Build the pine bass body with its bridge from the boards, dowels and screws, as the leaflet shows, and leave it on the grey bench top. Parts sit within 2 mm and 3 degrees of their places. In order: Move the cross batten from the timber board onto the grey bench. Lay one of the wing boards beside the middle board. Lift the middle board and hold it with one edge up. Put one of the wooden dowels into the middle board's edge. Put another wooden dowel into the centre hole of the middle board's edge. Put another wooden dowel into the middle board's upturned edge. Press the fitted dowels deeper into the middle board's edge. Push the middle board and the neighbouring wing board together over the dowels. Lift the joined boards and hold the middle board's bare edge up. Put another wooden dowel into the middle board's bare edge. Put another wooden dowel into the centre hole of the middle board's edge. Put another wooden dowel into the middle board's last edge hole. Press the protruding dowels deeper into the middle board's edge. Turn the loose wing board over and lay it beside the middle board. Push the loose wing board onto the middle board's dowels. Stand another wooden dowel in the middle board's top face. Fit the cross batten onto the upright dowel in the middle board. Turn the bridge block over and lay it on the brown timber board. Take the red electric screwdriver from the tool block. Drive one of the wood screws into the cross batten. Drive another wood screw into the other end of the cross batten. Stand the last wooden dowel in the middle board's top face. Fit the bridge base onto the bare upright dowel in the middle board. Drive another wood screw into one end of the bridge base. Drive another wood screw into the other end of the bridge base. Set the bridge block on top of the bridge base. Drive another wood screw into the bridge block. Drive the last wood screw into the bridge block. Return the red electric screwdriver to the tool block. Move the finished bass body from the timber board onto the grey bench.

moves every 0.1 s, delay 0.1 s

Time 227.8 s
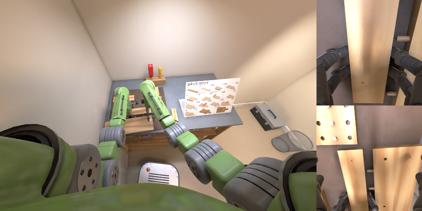C556 R482676357500600500512500401126t518413638i518587638m482587638r482413638e520622290 L438696362500600500515500401059t519538647i518463646m482463646r482538646e447621286

hold
hold
R506499499500508500500 Lt500496499i500507499m500507499r500493499
R512498499500517500500 Lt500499500i500501500m500501500r500499500
R518498499500525500500 L501498499t500501500i500499500m500499500r500501500
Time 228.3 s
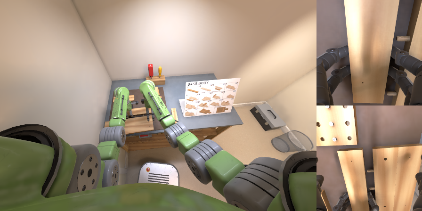C556 R483676357500600500508500400126t518413638i518587638m482587638r482413638e521622290 L438696363500600500515500401059t519538647i518463646m482463646r482538646e447621286

R521498499500530500500 L501494499t500501500i500498500m500498500r500501500
R523497498500532500500 L501488499t500502500i500498500m500498500r500502500
R524496498500533500500 L501481499t500503500i500497500m500497500r500502500
R523497498499534500500 L501478499t500505500i500495500m500495500r500505500
R523497499499534500500 L501480498t500503500i500495500r500504500
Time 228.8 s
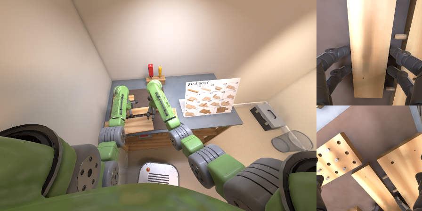C556 R493675357500600500455500411126t518413638i518587638m482587638r482413638e526625288 L438691362500600500516500401064t519541647i518461646m482461646r482540646e447620285

R523497499500533499500 L505486497500506500500t500502500
R523498499500533499500 L510492494500513500500e504504497
R523498499500533500500 L517494491500520500500
R523497499500533500500 L521494489500525500500
R524497499500533500500e509503498 L522494487499527500500
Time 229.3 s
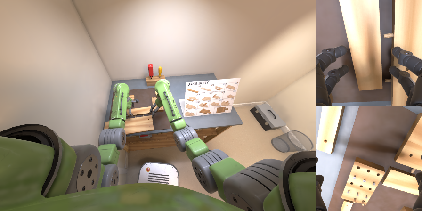C556 R505674357500600500411500454126t518413638i518587638m482587638r482413638e532626286 L442685360500600500498500400072t519544647i518456646m482457646r482544646e448620283

R523497498500533500500e509503498 L522493487499528500500
R523497499500534500500e509502499 L522493488500528500500
R523497499500533499500 L521493488500527500500
R520498499500530499500 L521495487499527500500
R517498499500526500500 L522494489499527500500
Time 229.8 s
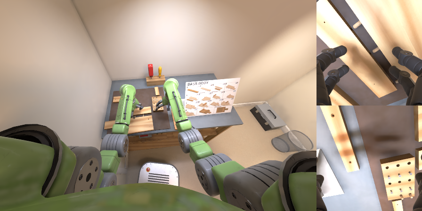C556 R517673357500600500401500515126t518413638i518587638m482587638r482413638e537628285 L453682354500600500449500414072t519544647i518456646m482457646r482544646e451622277

R514498499500520500500 L522493491500527500500
R511498499500514500500 L522493493500528499500
R505499499500508500500 L522493495500528499500
L523494495499527500500
L524494495499527500500
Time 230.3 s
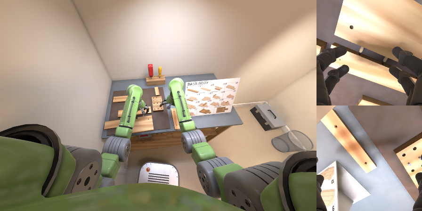C556 R524672358500600500412500547126t518413638i518587638m482587638r482413638e539627284 L465678351500600500413500451072t519544647i518456646m482457646r482544646e454622274

R500499499 L524494494500527500500
L522493490500527500500
L522493486500528499500
L520493481500528499500
L518494478500527500500
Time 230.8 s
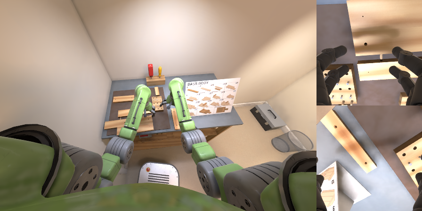C556 R524672357500600500412500547126t518413638i518587638m482587638r482413638e539627284 L477675346500600500400500500072t519544647i518456646m482457646r482544646e457622272

L516494480500524500500
L515495483499521500500
L512496488499517500500
L509497493499512500500
L505498497500506500500
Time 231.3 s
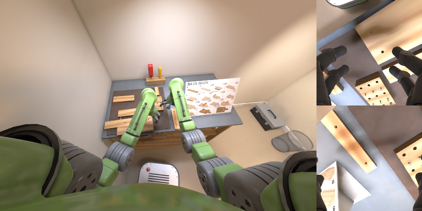C556 R524672358500600500412500547126t518413638i518587638m482587638r482413638e539627284 L485672338500600500409500541072t519544647i518456646m482457646r482544646e458623267

hold
hold
hold
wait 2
L499500500
hold
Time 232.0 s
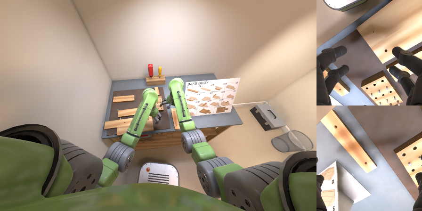C556 R524672358500600500412500547126t518413638i518587638m482587638r482413638e539627284 L487672337500600500411500546072t519544647i518456646m482457646r482544646e458623267

hold
hold
B500499502
B501498509
B501496518
B502494528
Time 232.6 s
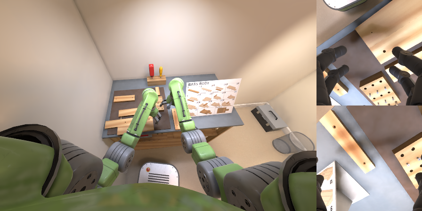C556 R524672358500600500412500547126t518413638i518587638m482587638r482413638e540627284 L486672337500600500411500546072t519544647i518456646m482457646r482544646e458623267

B503492538
B504490547
B504488554
B505487561
B506486568
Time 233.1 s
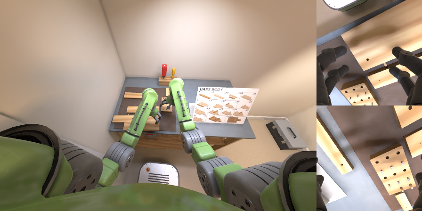C556 R524672358500600500412500547126t518413638i518587638m482587638r482413638e540627283 L486672337500600500411500546072t519544647i518456646m482457646r482544646e458623267

B507484573
L500499499 B507483577
B507483580
B507483582
B507483583
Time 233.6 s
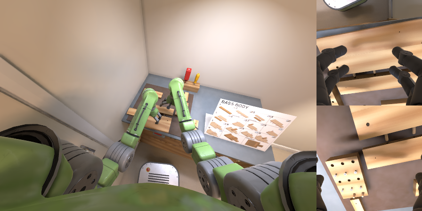C556 R524672358500600500412500547126t518413638i518587638m482587638r482413638e540627283 L486672337500600500411500546072t519544647i518456646m482457646r482544646e458623268

B507483581
B507483579
B506483576
B506484572
B506486566
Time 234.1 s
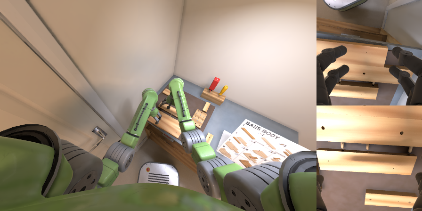C556 R524672358500600500412500547126t518413638i518587638m482587638r482413638e540627283 L486672337500600500411500546072t519544647i518456646m482457646r482544646e458623267

B505488560
B504489553
B504490544
B503492535
B502495526
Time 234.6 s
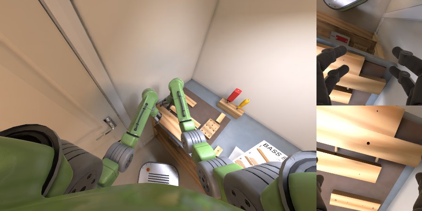C556 R524672358500600500412500547126t518413638i518587638m482587638r482413638e540627283 L486672337500600500411500546072t519544647i518456646m482457646r482544646e458623267

B501497517
hold
hold
hold
R506501500500502500500 L505501497500502500500t500505500i500495500m500494500r500505500 B500500500
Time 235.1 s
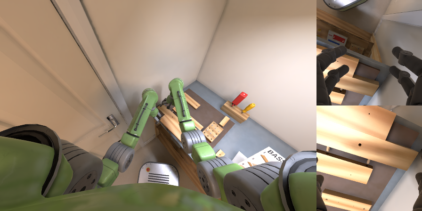C556 R524672358500600500412500547126t518413638i518587638m482587638r482413638e539627284 L486672337500600500411500546072t519544647i518456646m482457646r482544646e458623267

R514502501500504500500 L511503495500504500500t500511500i500489500m500488500r500511500
R521504502500505500500 L518504498500506500500t500515500i500484500m500484500r500516500
R525505503500506500500 L522505501500507500500t500515500i500482500m500482500r500518500
R527506503500507500500 L525506502500507500500t500518500i500482500m500482500r500518500
R527506503501508500500 L525506500500507500500t500516499i500482498m500482498r500518498
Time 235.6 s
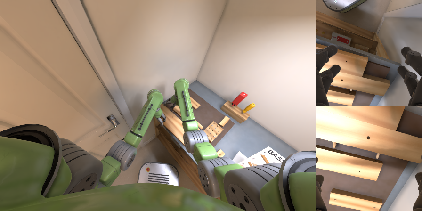C556 R533674359500600499416500554126t518413638i518587638m482587638r482413638e542627284 L494674337499600500416500554108t519562647i518437647m482438647r482563647e460623268

R527505503501508500500 L523505495500508499500t500517495i500483494m500483494r500517494
R527505503500507500500 L521505489501508499500t500515493i500485492m500485492r500515492
R527505503500507499500 L519506485501508499500t500513493i500489494m500489494
R527505503501508499500 L517506483500508499500
R526506503501508500500 L514506480500507500500t500502498
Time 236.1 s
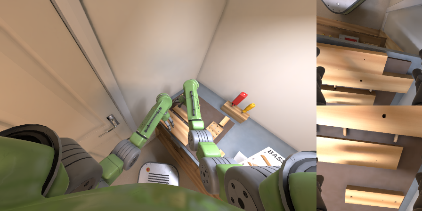C556 R547678361500600500424500565126t518413638i518587638m482587638r482413638e548628285 L506678333500600500425500566126t519587640i518415639m482415639r482585639e463624269

R526506503500507500500 L510506477500507500500
R526507503500506499500 L507507476500506500500
R525507503501505499500 L506508477500505499500
R522508503501504500500 L506509480499504499500
R519509502 L506509484
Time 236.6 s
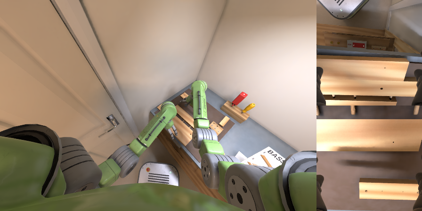C556 R562682364500600500433500574126t518413638i518587638m482587638r482413638e553627287 L511682321500600501432500574126t519587638i518413639m482413639r482586639e462626263

R514508501 L506508489500501500500
R509506501 L505507494
R505503500 L503504497
L501501498
hold
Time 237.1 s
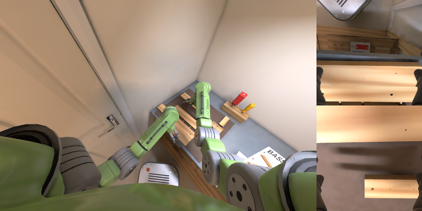C556 R567685365500600500433500575126t518413638i518587638m482587638r482413638e556627288 L514685318500600500434500575126t519587638i518413639m482413639r482586639e461628261

hold
hold
hold
R498499500
R497499500 L498499500
hold
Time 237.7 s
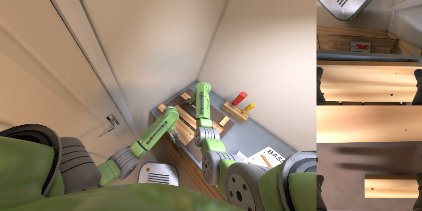C556 R567685365500600500433500575126t518413638i518587638m482587638r482413638e556627288 L514685318500600500434500575126t519587638i518413639m482413639r482586639e461628261

hold
hold
R500505499 L500507499
R501513499 L500514499
R501518498 L500518499
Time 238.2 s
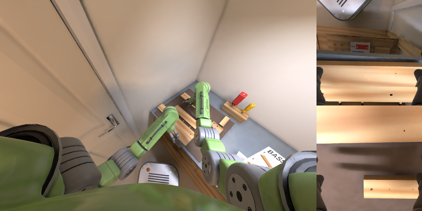C556 R567686365500600500433500575126t518413638i518587638m482587638r482413638e556627289 L514686318500600500434500575126t519587638i518413639m482413639r482587638e461628261

R500519498 L500519499
R499517498 L500518499
R498514498 L500515500
R498510498 L501510500
R497507497 L501507501
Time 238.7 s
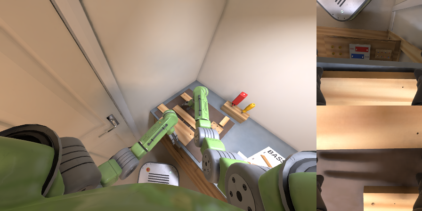C556 R567696365500600500433500575126t518413638i518587638m482587638r482413638e556628288 L514696318500600500434500575126t519587638i518413639m482413639r482587638e462631261

R497502497 L502503501
R497500496 L502500501
R497499497 L502499501
R497499497 L502499501
R497499497 L502499502
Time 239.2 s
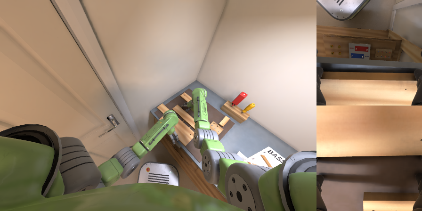C556 R566698364500600500433500575126t518413638i518587638m482587638r482413638e555629287 L515698319500600500434500575126t519587638i518413639m482413639r482587638e463631262

R496500496499500500500 L503498502
R496501496 L503498502
R496501496 L504498503500500499500r500501500
R495501495 L505497504501500499500
R493502494499500500500 L506496505
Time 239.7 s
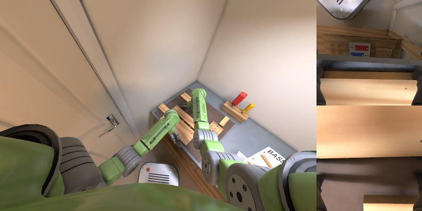C556 R565698363500600500434500575126t518413638i518587638m482587638r482413638e555630286 L517698320500600500434500575126t519587638i518413639m482413639r482587638e464631264

R492503493 L507495506501500498500m500500499
R492504492t503500500 L508494506
R492504492 L508494506
Ri500499501
hold
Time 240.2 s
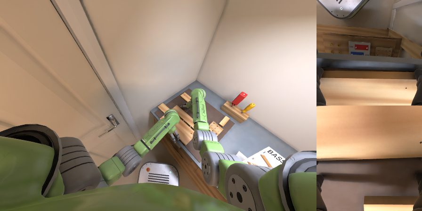C556 R564698362500600500434500576126t516413638i518587638m482587638r482413638e554630286 L517698320500600500433500575126t519587638i518413639m482414638r482587639e464631264

Rt505499500
hold
R492505492t506500500 L509493507501500498500m500499500
R490505490498499500500t506500500 L510492509
R489506489 L511492509
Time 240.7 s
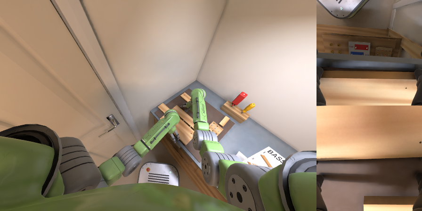C556 R564698362500600500434500575126t516413639i518587639m482587638r482413638e554630286 L517698320500600501433499575126t519587638i518413639m482413638r482587639e464631264

R489507489t507500500 L512491510502500497500
R489507489498496500500 L512490510502502497500
R489508489498492500500t508500500 L513490510502506497500
R488508488498489501500 L513490510502509498500
R488507487498487501500 L513490509502512498500
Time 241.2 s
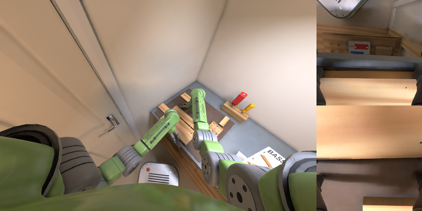C556 R563698362500600499433501574126t518413639i518587639m482587638r482413638e554630286 L517698321501600501435500576126t519587638i518413639m482413639r482587639e464631264

R488507487498487500500i500499500 L514490509502513498500
Rt503501500
R487508487497493500500 L514490509502507497500
R487507487497500500500 L514490509501500497500r500500499
R488507488498506500500t502501500 L513490509501493498500
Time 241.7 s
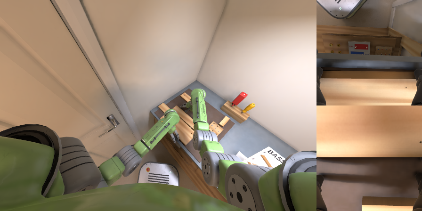C556 R563698362500600499432500574126t521412638i518586639m482587638r482413638e554630286 L517698321501600501435499576126t519587638i518413639m482413638r482587639e464631264

R489507489498512499500t504501500 L512490509501487498500
R490507489498513500500t506501500 L512490510502486497500r500501499
R489507489499510500500t511500500 Lr500501500
R489507488499504500500t514499499i500501500 L513491512502494497500
R490507489500497500500t515498499 L512491511502501497500r500500501
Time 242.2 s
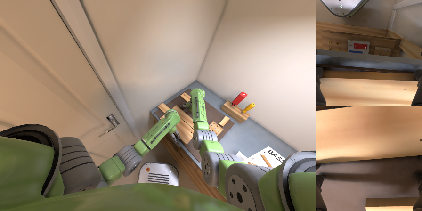C556 R562698361500600498438502578126t510415639i518586639m482587638r482413638e554630286 L518698321500600501431499572126t519587638i518413639m482413639r482587638e465630264

R490507489500492501500t515498499 L512491510502506497500
R489507488499486501500 L513491510501512497500m500499500r500499501
R488507487498485500500 L514491510501513498500
Rt504500499 L515491510r500498501
R486508487498493501500 L515490509501507497500
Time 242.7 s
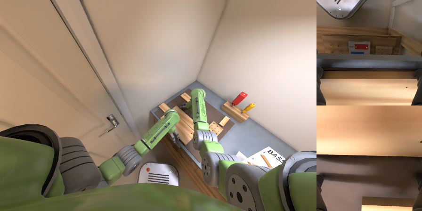C556 R563698362500600499431501572126t525413638i518585640m482587638r482413638e554630286 L517698321500600502436499577126t519587638i518413639m482413639r482588638e465631264

R487508488498500501500t501500499i500503498 L514490509501500497500r500498501
R488508488498507500500t502500500 L513491509501493497500
R489507489498512500500t503501500i500505497 L512491509501486497500
R489507489498513500500t504500500i500501499m500498501r500502501 L513491510501485496500m500501500r500498501
Rt505503502i500493504m500492504r500507504 L514490511501487496500r500499500
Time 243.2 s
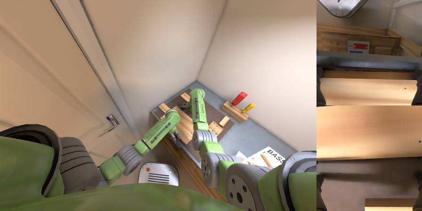C556 R562698361500600498437502578126t514413638i518587639m482587638r482413638e554630286 L518698321499600501431499573126t519587638i518413639m482412639r482587639e465630265

R490507489500504501500t506499500i500499500m500500501r500500501 L513490512501493497500r500501500
R490508489500497501500t509498500i500501500m500501499r500498499 L512490511502500497500m500500499
R491508488499491501500t510497500i500502499m500503498r500497498 L511491510502506497500
R489508487499485501500t509498499m500502498 L512491510502512498500r500502499
R488508487499484501500t507498499i500502499 L514490510502514498500
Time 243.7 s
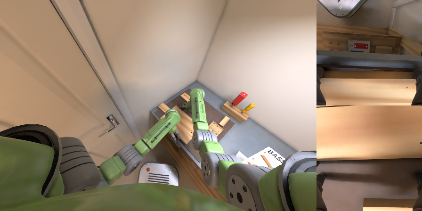C556 R562698361500600498434502575126t516414639i518586639m482586639r482414639e554630285 L518698321500600501434499575126t519587638i518413639m482414639r482586639e465630264

Rt505499499m500501500
R487507487499491501500m500500501 L515489510501507496500r500502498
R487507487498498501500 L514489509501500496500
R488507488498505500500t502500500i500503498 L513490509501494497500m500499500r500502498
R489507489499511500500m500499500 L513490510501487497500
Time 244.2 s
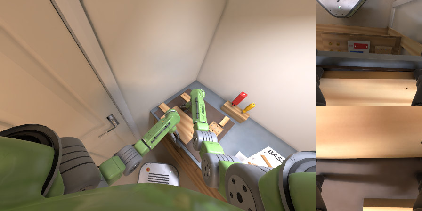C556 R562698361500600498434501575126t517413638i518586639m482588638r482413639e553630285 L518698321500600502434499575126t519587638i518413639m482414638r482586639e465630264

R490507489499512500500 L513489511501486497500r500503499
Rt512499499 L513489512501488496500r500501500
R489508488499504501500t515498499i500499501 L513490512502493496500m500499500r500499501
R490508489500498501500t516498499 L513490511502500497500
R490508488500497500500t515498498i500498501 L512490510502501497500
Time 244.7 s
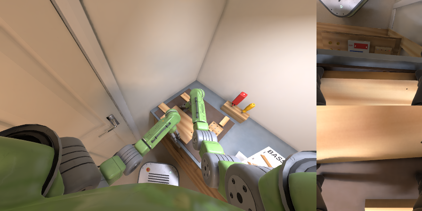C556 R562698361500600498436502577126t511415639i518589637m482587639r482413639e553630285 L518698322500600501432499574126t519587638i518413639m482414639r482588638e465630265

R489507487499499500500t511499498 L513490510
Rt509499499 L514490510m500499499r500498501
Rt509499499
Ri500498501 L514490510501499497500
hold
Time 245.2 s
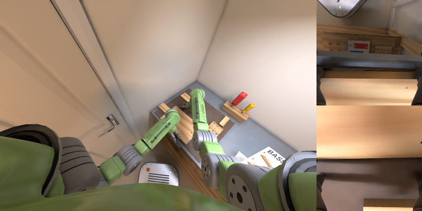C556 R562698361500600499434501575126t518413639i518587638m482587639r482413639e554630285 L518698322500600502434499575126t519587638i518413639m482413639r482588638e465630264

hold
Lm500498499
Lr500497502
hold
R488507488498498501500i500498502 L514490510501500497500
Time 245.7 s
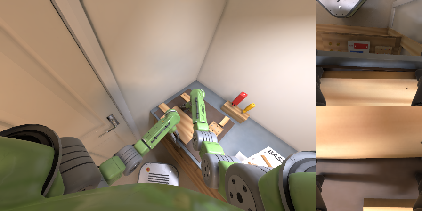C556 R562698361500600499434501575126t519413638i518587638m482587639r482413639e553630285 L518698322500600501434499575126t519587638i518413639m482413639r482588638e465630264

R488507488498494501500 L514490510501504497500r500497502
R488507487498491500500 L514490510501508497500
R488508487498488500500 L515490510501511497500
R487508487498486500500t506500499 L515490510501513497500
R487508487t504501500i500499500 L515490510501513497500r500496502
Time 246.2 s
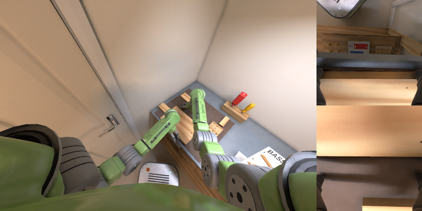C556 R563698362500600500432500573126t524412638i518586639m482587639r482413639e554630285 L517698322500600502435499576126t519587638i518413639m482413638r482588638e465630264

R487508487497490500500t501501500 L515490509501510497500
R488508487497497500500t500501501 L515490509501502497500
R488508488497504500500t500502501 L514490508501495497500m500499500
R489508488498510500500t502502501i500501500 L513490509500489497500
R489508488498513500500t505502501 L512490510500486497500r500498501
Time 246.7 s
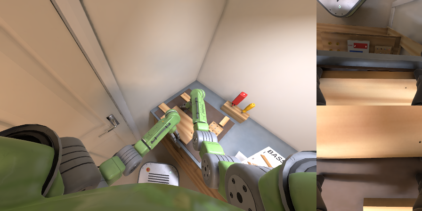C556 R562698361500600499435501576126t517412638i518586639m482587639r482413639e554630285 L518698322500600502433498574126t519587638i518413639m482412638r482586639e465630264

R490508489498512500500t507501501 L513490511501487496500m500501500
R489508489499507501500t511501501 L514490512502491496500r500502499
R490508489500499501500t513500500i500500499 L513490512502498497500
R490508489500496501500t514500500 L512490511501501497500
R489507488500498501500t512500500 L513490510501500497500r500503498
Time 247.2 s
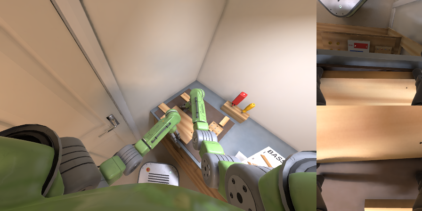C556 R562698361500600498435502576126t513414639i518587639m482587639r482413639e553630286 L518698322500600502433499574126t519587638i518413639m482413639r482585640e465630265

Rt511501500 Lr500503498
Rt511501500 Lr500503498
hold
R488507488499499501500 Lr500504498
Rt511501499i500501500 Lm500498499
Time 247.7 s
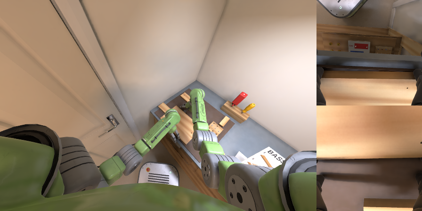C556 R562698361501600498434502575126t518413639i518586639m482587638r482413639e553630285 L518698321500600501434499575126t519587638i518413639m482414639r482586639e465630265

hold
Lr500504498
R489507488 L513490510
R492505491500500501500t509501500 L511492509501499498500
R495503494 L508494506m500497498r500504498
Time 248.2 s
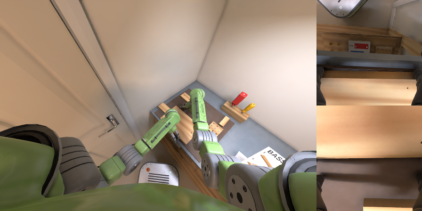C556 R562698361500600498434502575126t519413638i518587639m482587638r482413639e553630285 L518698321500600501434500575126t519587638i518413639m482414639r482586639e465630265

R498502496501500500500 L505496503500499499500
R500500498 L502498501m500496498
R502499501t506501499 L498499498499499500500
R504496503 L496498496499499501500r500503498
R504491503t502500500 L495493495m500496498r500501499
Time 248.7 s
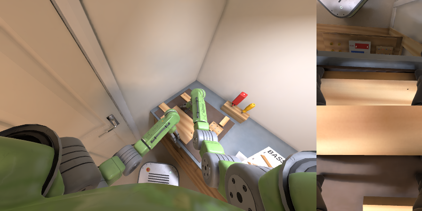C556 R564698362500600499433501574126t526414638i518587639m482587638r482413639e554629286 L518698321501600500434500575126t519587638i518413639m482414639r482588638e465630264

R503484502501501500500t499500501 L496486495m500499500r500498501
R501476500t494499501 L497477497m500502500
R500470500t493499500 L498471499m500503501r500498501
R500472499t494499500 L499472499
R500478499t495500500 L499478499
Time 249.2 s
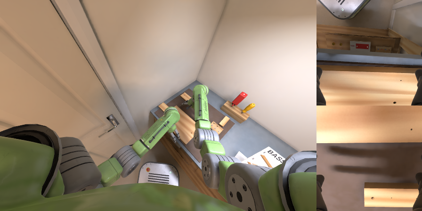C556 R565688363500600500433500575126t523413639i518587639m482587638r482413639e555628286 L517689320500600500434500575126t519587638i518413639m482413638r482588638e464628263

R499488500 L500488500
R499496500
hold
hold
hold
